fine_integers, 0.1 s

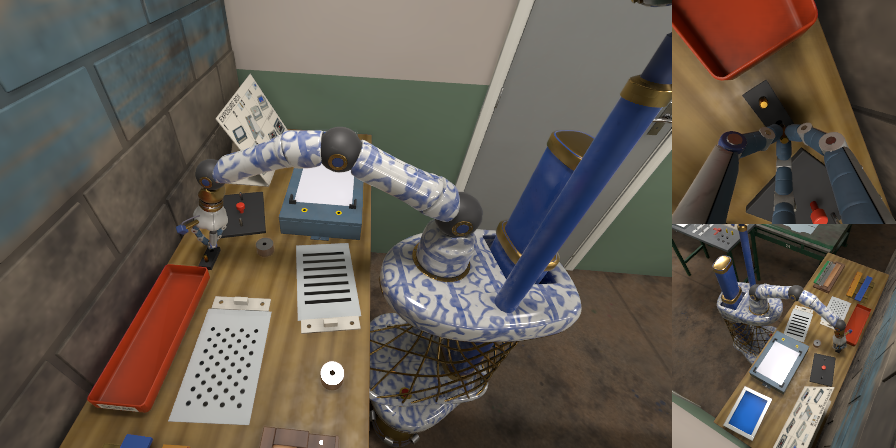R 720 -104 893, 24 -3 -97, 35 -93 12, 4, tips 0 -10 146, 8 5 146, -9 5 146. Base. Camera 418 594 1612, -7 -73 -68, -100 6 3
71989,-10418,89310,29936,5574,3492,409,0,-1028,14609,850,520,14596,-859,491,14608,0,0,0

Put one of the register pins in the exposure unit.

69352,-11461,91993,29783,5135,4148,287,0,523,13787,-989,-564,13278,1036,-608,13311,-5,17,1
